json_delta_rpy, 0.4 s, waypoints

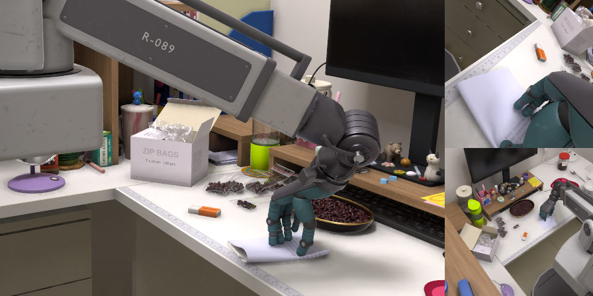R 458 -106 766, -3 -4 -100, -7 100 -3, 46, tips 15 20 122, 21 81 123, 4 80 123, -13 78 120, -28 79 107. Camera -220 -872 1189, 55 80 -25, 83 -56 4

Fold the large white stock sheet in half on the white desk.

{"arm": {"position": {"x": 0.2, "y": -3.3, "z": -2.4}, "rotation": {"roll": 0.5, "pitch": 0.1, "yaw": 0.0}, "grip": 0.65, "thumb": {"thumb_x": -0.6, "thumb_y": -11.2, "thumb_z": -0.1}, "index": {"index_x": 0.0, "index_y": 1.1, "index_z": 0.0}, "middle": {"middle_x": 0.0, "middle_y": 9.7, "middle_z": 0.1}, "ring": {"ring_x": 0.0, "ring_y": 5.1, "ring_z": 0.0}, "little": {"little_x": 0.0, "little_y": 3.8, "little_z": -1.0}}}
